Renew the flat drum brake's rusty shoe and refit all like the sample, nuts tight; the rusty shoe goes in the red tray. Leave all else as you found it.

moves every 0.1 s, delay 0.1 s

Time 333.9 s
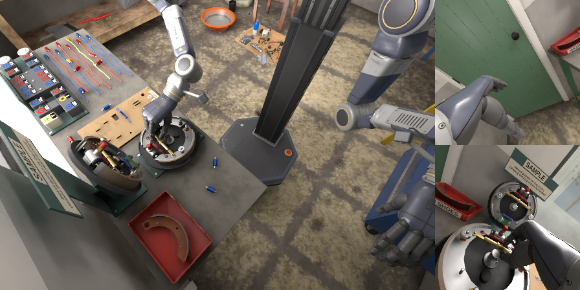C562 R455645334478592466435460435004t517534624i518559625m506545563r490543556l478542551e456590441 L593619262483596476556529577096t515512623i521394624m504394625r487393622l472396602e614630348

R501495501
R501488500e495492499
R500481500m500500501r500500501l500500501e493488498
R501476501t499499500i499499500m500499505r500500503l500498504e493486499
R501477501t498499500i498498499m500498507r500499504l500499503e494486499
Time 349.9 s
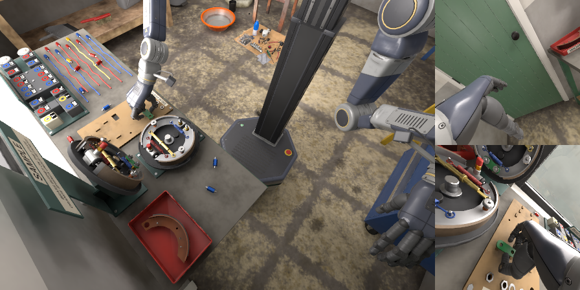C562 R437659367500600500432500427015t517526606i517568608m507543574r490540566l478539560e452563452 L593619262483596476556529577096t515512623i521394624m504394625r487393622l472396602e614630348

R501499501
hold
Rt501504500i501496500
Rt501505500i501495500
Ri500495500
Rt500503500i500495500
Ri501495500
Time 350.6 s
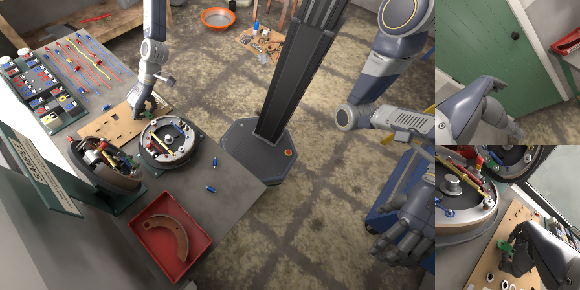C562 R437660368500600500432500427009t518530606i518563608m507543574r490540566l478539560e452564452 L593619262483596476556529577096t515512623i521394624m504394625r487393622l472396602e614630348

Rt499498499i500499499
Rt500500499i501498498m500500499r500500499l501500499
Rt500503498i500497497m500500497r500500497l501500497
Rt500502499i500497499
Rt500503499i500496499m500500497r500500497
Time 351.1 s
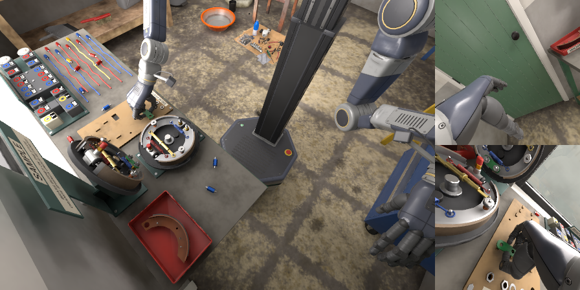C562 R437660368500600500432500427008t517530606i518561607m507543573r490540565l479539559e452564452 L593619262483596476556529577096t515512623i521394624m504394625r487393622l472396602e614630348

R501499500t500503499i501494498m500500497r500500497l500500498
R501496500m500500497l501500498
R501492500m500500497r500500497l501500498
R501487500m500500497r500500497l500501498
R501483500
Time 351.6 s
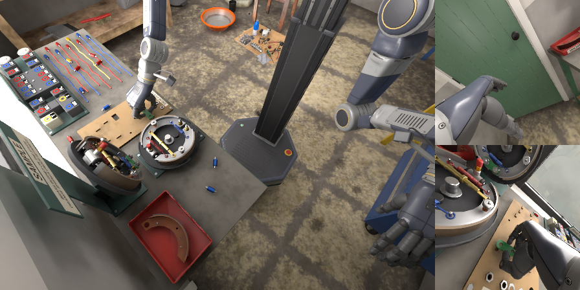C562 R437658367500600500432500427007t518530607i518561608m507543568r490540561l479540555e452562452 L593619262483596476556529577096t515512623i521394624m504394625r487393622l472396602e614630348

R504476499m500500497r500501497l500500498
R509470497l500501498e499473495
R518468491e498473492
R528469484m500501498r500501499l500501498
R537477479
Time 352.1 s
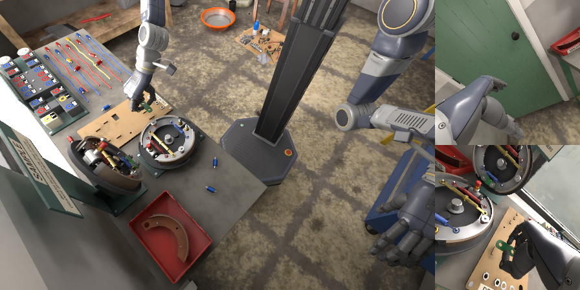C562 R441645365500600500432500427007t518530607i518561608m507543564r490541557l478541552e451551451 L593619262483596476556530577096t515512623i521394624m504394625r487393622l472396602e614630348

R542488476e491508475
R543495476500501500500m500501500r499501499e490514467
R540499477e491517465
R534501480e494518467
R528502485e496514473
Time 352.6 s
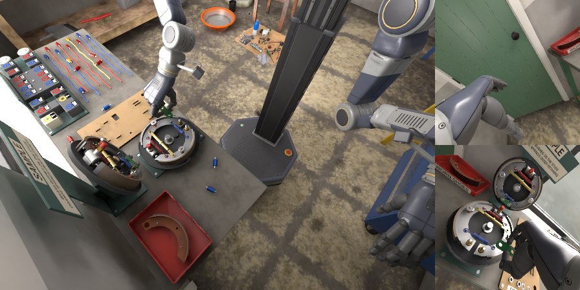C562 R462638353500600500431500428008t518530607i518561608m507545563r490542556l478541551e448555437 L593619262483596476556529577096t515512623i521394624m504394625r487393622l472396602e614630348

R518505491
R510507496
R504505499
hold
hold
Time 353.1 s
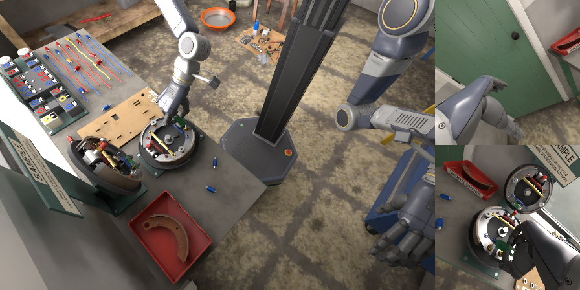C562 R471641348500600500431500428008t518530607i518561608m507545563r490542556l478541551e447561428 L593619262483596476556529577096t515512623i521394624m504394625r487393622l472396602e614630348

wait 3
Rt499504497i501495498r500501500
hold
hold
R504500500499500497500
R507501499497500493500
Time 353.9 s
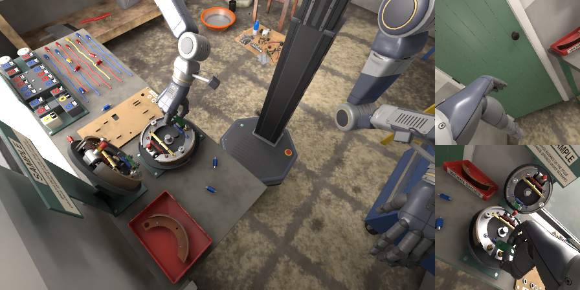C562 R471641348500600500431500428007t517531607i518562608m507545563r490543556l478541551e447561428 L593619262483596476556529577096t515512623i521394624m504394625r487393622l472396602e614630348

R507501500497499492500
R506501500497499493500
R504501500498500495500
R503501500499500497500
R502501500
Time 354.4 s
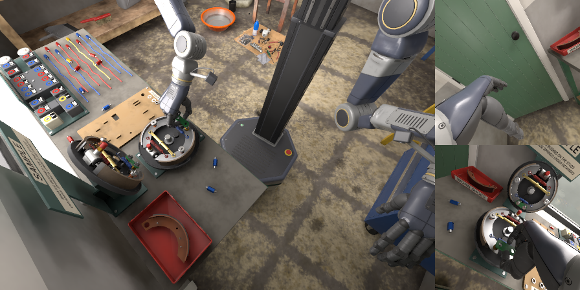C562 R474642347512599496432505427007t517531607i518562608m507545563r490543556l478541551e447563433 L593619262483596476556529577096t515512623i521394624m504394625r487393622l472396602e614630348

hold
hold
R500499501
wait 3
R501500501498502501500
R501500502496504502500
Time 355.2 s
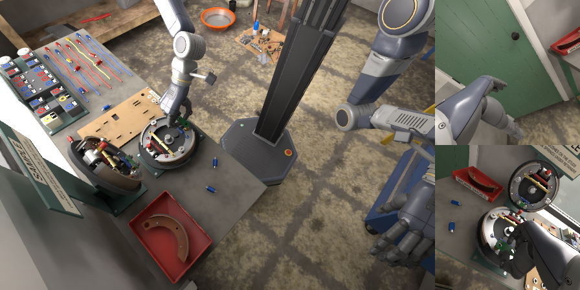C562 R474642347513599495432506427007t517531607i518562608m507545563r490543556l478541551e447563433 L593619262483596476556529577096t515512623i521394624m504394625r487393622l472396602e614630348

hold
R501500501499501501500
R501501500
hold
R501502501
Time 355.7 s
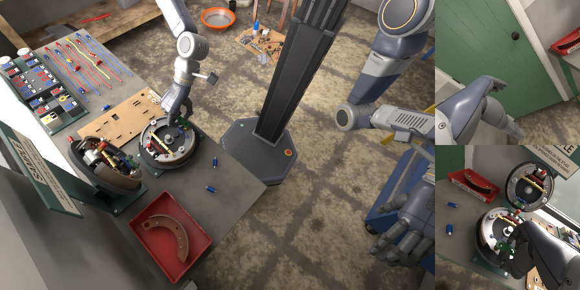C562 R474643347511599491429502430007t517531607i518562608m507545563r490543556l478541551e448566434 L593619262483596476556529577096t515512623i521394624m504394625r487393622l472396602e614630348

R501502501e499498498
R500502501
R500502501
R500503501
R501504501
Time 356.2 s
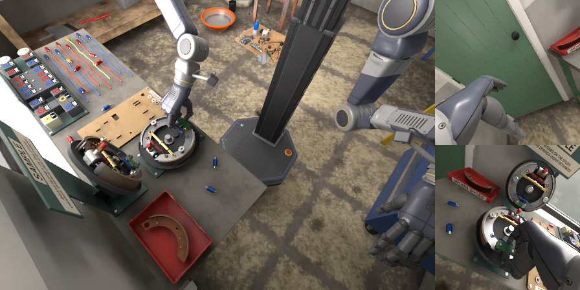C562 R474644347511599491429502429007t517531607i518562608m507545563r490543556l478541551e448566434 L593619262483596476556529577096t515512623i521394624m504394625r487393622l472396602e614630348

R501503500
R501503500
R500502501
R500501501
hold
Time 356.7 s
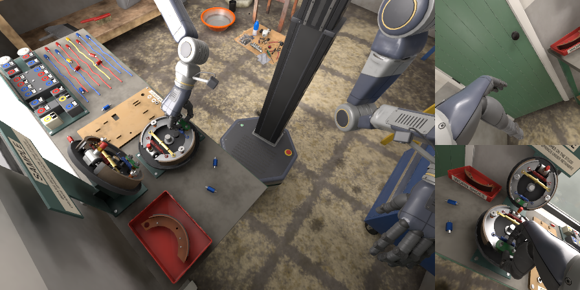C562 R474646347511599491429502429007t517531607i518562608m507545563r490543556l478541551e448568434 L593619262483596476556529577096t515512623i521394624m504394625r487393622l472396602e614630348

R501500501
hold
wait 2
Rt500501499i501497499
Rt499500500i500499500
Rt500498500i500502500
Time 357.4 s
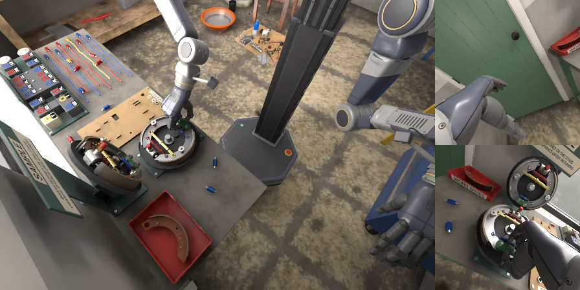C562 R474646347511599491429502429007t517531607i518562609m507545563r490543556l478541551e448568434 L593619262483596476556529577096t515512623i521394624m504394625r487393622l472396602e614630348

Rt500497501i499503500
Rt500497500i499505500m500500501
Rm500499505r500499504l501498503
Rt500500499i500501499m500498507l501498505
Rm500498508r500498507l500499504
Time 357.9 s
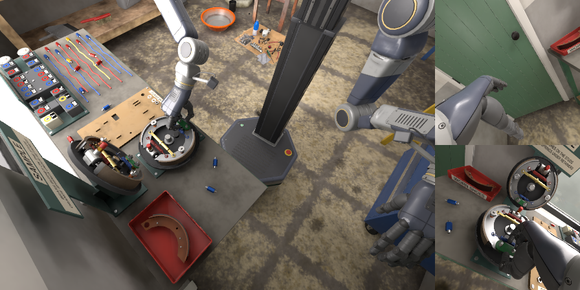C562 R474646347511599491429502429013t517528607i517566609m507544566r490542558l478540552e448568434 L593619262483596476556529577096t515512623i521394624m504394625r487393622l472396602e614630348

Rm500500506l500500502
Rr500501503l500500502
R501494501m500501502r500500502
R501487501r500500502
R496483505l500500502
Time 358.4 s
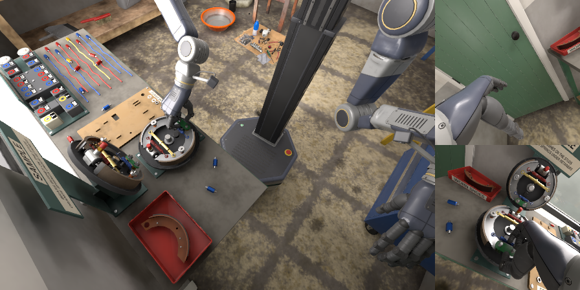C562 R474645347511599491429502429011t517528606i518566608m507544573r490541564l478539557e448568434 L593619262483596476556529577096t515512623i521394624m504394625r487393622l472396602e614630348

R489483513501500501500e500478515
R481487523501500502500r500500501e503474526
R473493532502499503500l501500501e508474536 Le500499501
R468498539503499503500l501500501e512474540
R466499541502499503500e516473539
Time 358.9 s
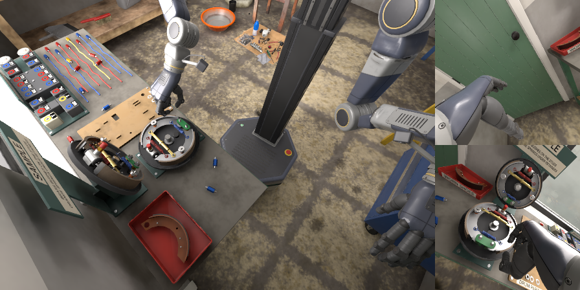C562 R464638359508600494430501429011t517528606i518566608m507544574r490541566l478539559e449557445 L593619262483596476556530577096t515512623i521394624m504394625r487393622l472396602e614630348

R466501541502499503500e518475534
R466504540503499504500e517479528
R468510537504500504500e514489522
R471519533503500503500e510500517
R478525526501500502500
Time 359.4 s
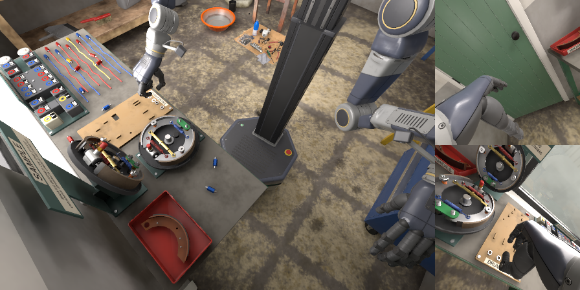C562 R445642380501600499430500428011t517528606i518566608m507544574r490541566l479539559e458545463 L593619262483596476556529577096t515512623i521394624m504394625r487393622l472396602e614630348

R487527517
R494525509
R498519503
R500511501
hold
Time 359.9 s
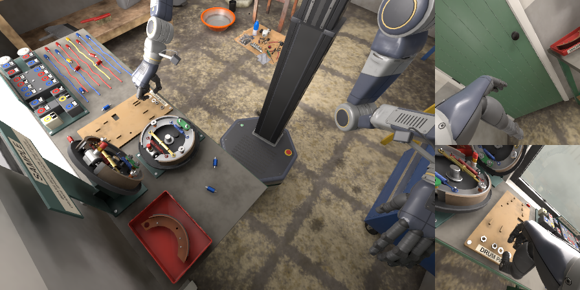C562 R439654386500600500431500428011t517528606i518566608m507544574r490541566l479539559e460555468 L593619262483596476556529577096t515512623i521394624m504394625r487393622l472396602e614630348

R501500500
hold
hold
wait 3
R501506500
R502512499
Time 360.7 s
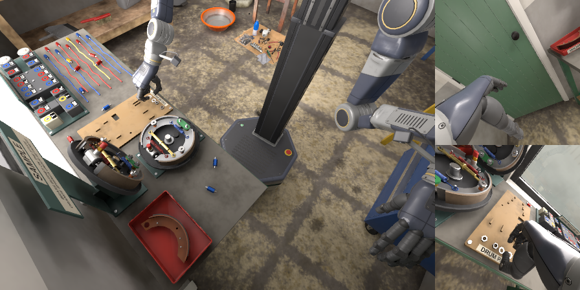C562 R439655386500600500430500428011t517528606i518566608m507544574r490541566l479539559e460557468 L593619262483596476556529577096t515512623i521394624m504394625r487393622l472396602e614630348

R502512499
R501509500
R500507501
R501505501
hold
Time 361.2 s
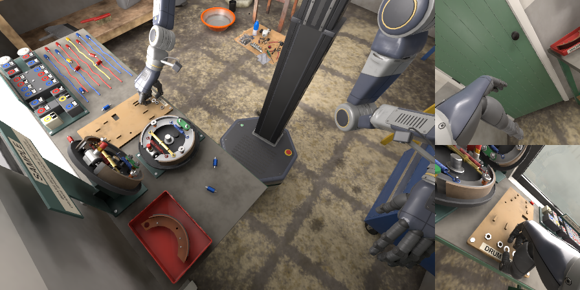C562 R440661386500600500430500428011t517528606i518566608m507544574r490541566l479539559e461563468 L593619262483596476556529577096t515512623i521394624m504394625r487393622l472396602e614630348

hold
hold
Rt500505500i500496500
hold
R501500501i500495500
Ri500496500
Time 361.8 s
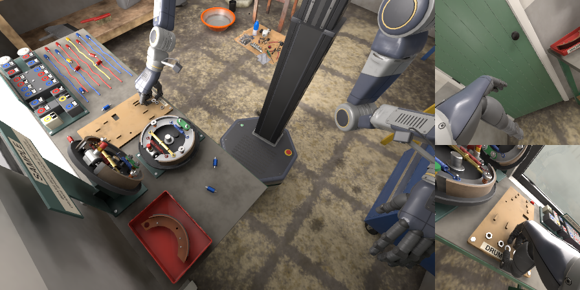C562 R440661386500600500430500428006t517532606i518562607m507544574r490541566l479539559e461564468 L593619262483596476556529577096t515512623i521394624m504394625r487393622l472396602e614630348

Ri500496500
Rt500497500i500499500
Rt501500499i501498499m500500499r500500498l500500499
Rt501502498i501498498m500500497r500500497l500500497
Rt501504499i501496499l501500497
Rm500500497r500500497
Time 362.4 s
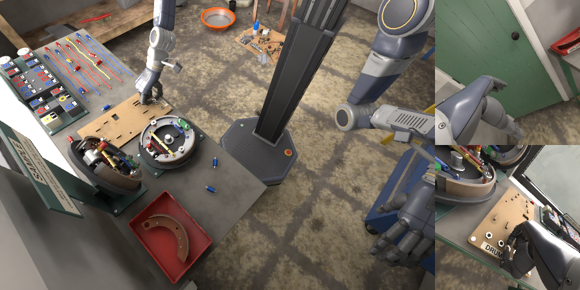C562 R440661386500600500430500428004t518533606i519559606m507544572r490541564l478539557e461564469 L593619262483596476556529577096t515512623i521394624m504394625r487393622l472396602e614630348

R501499500m500500497r500500497l501501498
R501497500t500503499i500498500m500500497l500500498
R500495500m500500497r500500497l500500498
R500492500t500502499i500498500m500500497l500500498
R501492500t500502500m500500497r500501497l500501498e497488498
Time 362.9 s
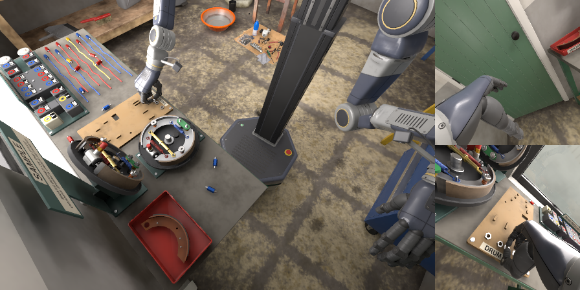C562 R440660386500600500430500428000t518536605i519555606m507544567r490540560l479540554e461563468 L593619262483596476556529577096t515512623i521394624m504394625r487393622l472396602e614630348

Rt500503502i500497502m499500507r500500506l500499506e497493496
Rt499503502
Rt499503501i500497501
Rt500499500i500503500
R500499500t500490500i498512500m500500501
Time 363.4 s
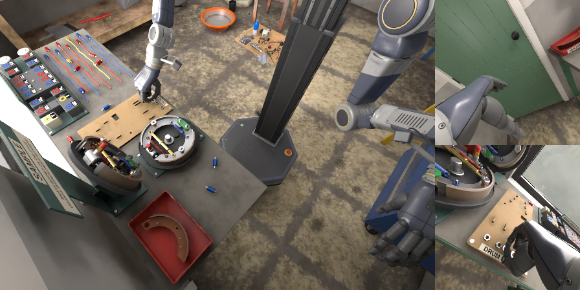C562 R440659385500600500430500428000t517540607i519552608m506544573r490540566l478539559e460560468 L593619262483596476556529577096t515512623i521394624m504394625r487393622l472396602e614630348

R500499498t500489501i498513499
Rt500491501
Rt500496500
Ri500501500
hold
hold
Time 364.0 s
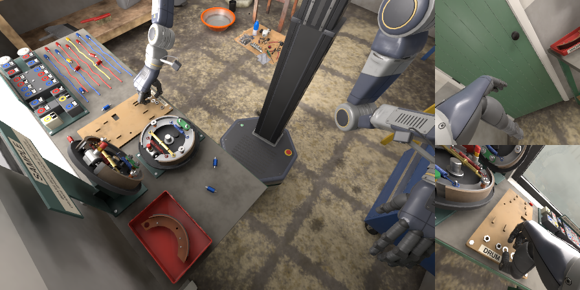C562 R440658385500600500430500428011t517528607i518566607m506544574r490540566l478539560e459560467 L593619262483596476556529577096t515512623i521394624m504394625r487393622l472396602e614630348

hold
R500502500
R500506500
R501507501
R501505501
R501502501
R501501500
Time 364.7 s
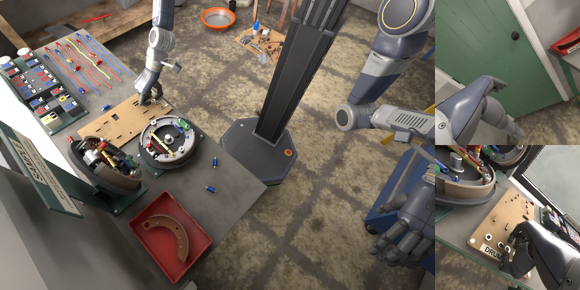C562 R439661385500600500430500428011t517528607i518566607m506544574r490540566l478539560e460563467 L593619262483596476556529577096t515512623i521394624m504394625r487393622l472396602e614630348

R501501500
hold
hold
Ri500500501
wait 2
Rt500505500i500496501
R501501501
Ri500495500
Ri500495500
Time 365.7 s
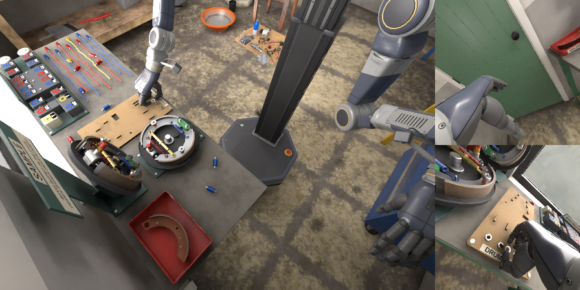C562 R439661385500600500430500428007t517531606i518563608m506544574r490540566l478539560e460563467 L593619262483596476556529577096t515512623i521394624m504394625r487393622l472396602e614630348

Rt500501500i501495500
Rt500498500i500500501
Rt500500499i500498499m500500499r500500499l500500499
Rt500502498i500498498m500500497r500500497l501500497
Rt501504498i501496498
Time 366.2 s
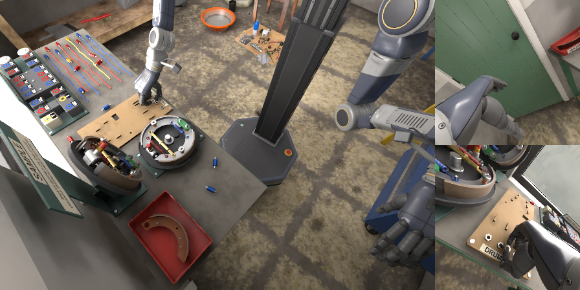C562 R439661385500600500430500428005t517532606i518560608m506544574r490540566l478539560e460563467 L593619262483596476556529577096t515512623i521394624m504394625r487393622l472396602e614630348

Rm500500497r500500497l501501497
Rt500503499m500500497r500500497l501501497
Ri500496499m500500497
Rm500500497r500500497l500500498
hold
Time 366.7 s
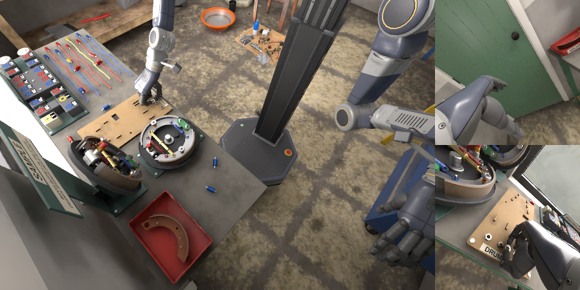C562 R439661385500600500430500428004t518533606i519560607m506544569r490540561l479540555e460563467 L593619262483596476556529577096t515512623i521394624m504394625r487393622l472396602e614630348

Rm500500497r500501498l500501498
hold
R500500501
R501498501m500501499r499501499l500501499
R501497501
R501495501
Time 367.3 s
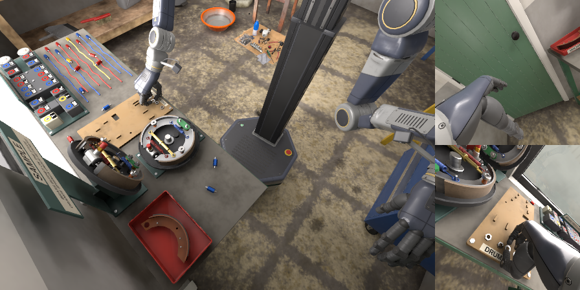C562 R439661385500600500430500428004t517533606i518560608m506544565r490541558l479541552e460563467 L593619262483596476556529577096t515512623i521394624m504394625r487393622l472396602e614630348

R500493501
R500492500
R501495500
hold
hold
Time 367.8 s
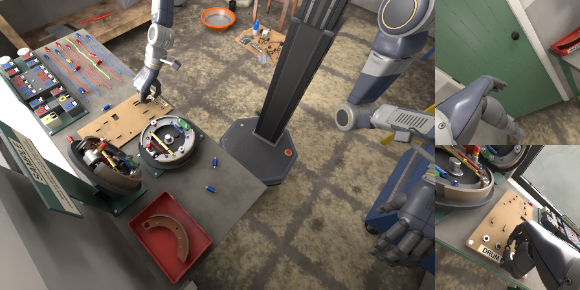C562 R439658385500600500430500428005t517533606i518560608m506545565r490542558l478541552e460560467 L593619262483596476556529577096t515512623i521394624m504394625r487393622l472396602e614630348

R502489500
R503477498
R506469494e496468493
R512465488e495467488
R520467479
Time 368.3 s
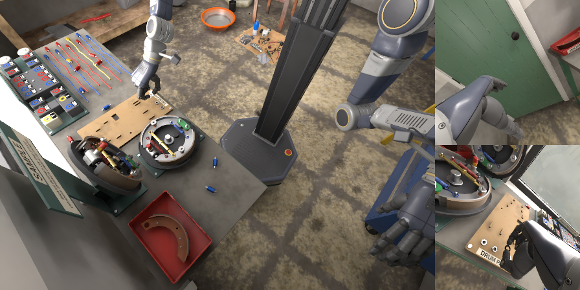C562 R441648383500600500430500428005t517533606i518560608m506545565r490542558l478541552e459548465 L593619262483596476556530577096t515512623i521394624m504394625r487393622l472396602e614630348

R527474471
R533484466
R535492464e481514465
R535497463e480517458
R535499462e482521454
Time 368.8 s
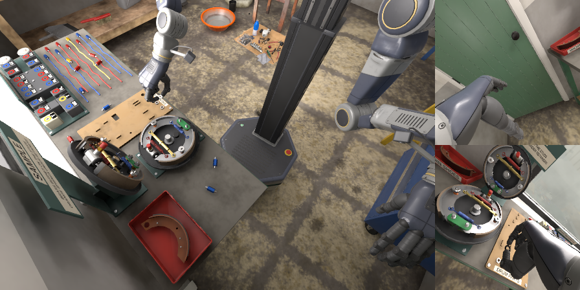C562 R455639368500600500430500428005t517533606i518560608m506545565r490542558l478541552e453549454 L593619262483596476556529577096t515512623i521394624m504394625r487393622l472396602e614630348

R534500464e486522451
R533499466e491520450
R528499471e496516454
R523501476
R517504483500499500500
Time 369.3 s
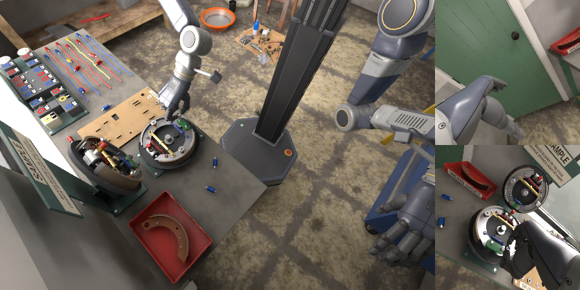C562 R474638348500600500430500428005t517533606i518560608m506545565r490542558l478541552e447561424 L593619261483596476556529577096t515512623i521394624m504394625r487393622l472396602e614630348

R510507491
R505507496
R501506499
R500504501
hold
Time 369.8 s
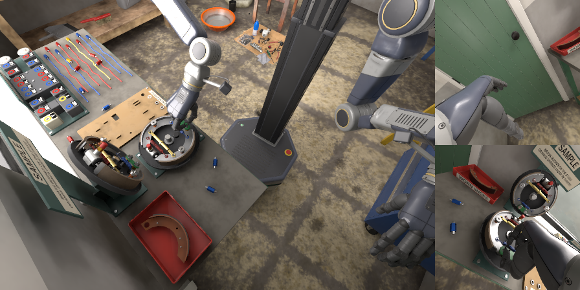C562 R478642344500600500431500428005t517533606i518560608m506545565r490542558l478541552e447565420 L593619262483596476556529577096t515512623i521394624m504394625r487393622l472396602e614630348

hold
R501499501
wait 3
R500500501
R500501500
R501502500
R501502501
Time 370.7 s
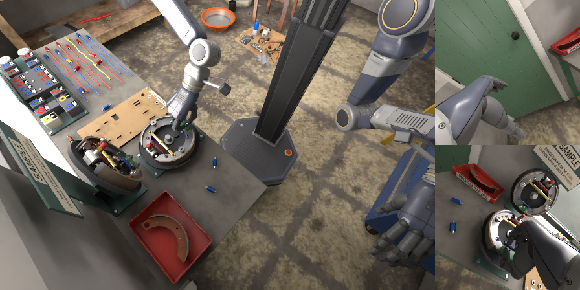C562 R478642344500600500431500428005t517533606i518560608m506545565r490542558l478541552e447565420 L593619262483596476556529577096t515512623i521394624m504394625r487393622l472396602e614630348

R501502501
R500502501
R501502501
R501502501
R501503501
